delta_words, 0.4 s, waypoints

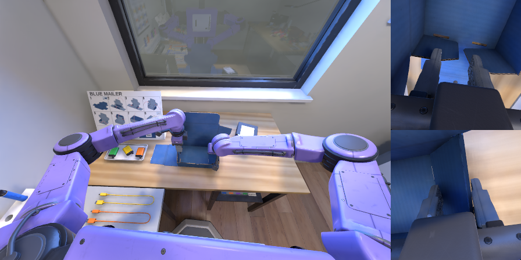R 108 629 375, -1 92 40, 100 3 -5, 41. L -84 600 393, 0 100 0, -4 0 -100, 39. Base. Head 5 50. Camera 686, 0 76 65, 100 0 0

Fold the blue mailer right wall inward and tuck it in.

R right 15 down 21 tipaway 6 cw 1 tipright 2 close 12 L left 1 down 11 away 1 tipnear 1 open 1 B500500500 E500501
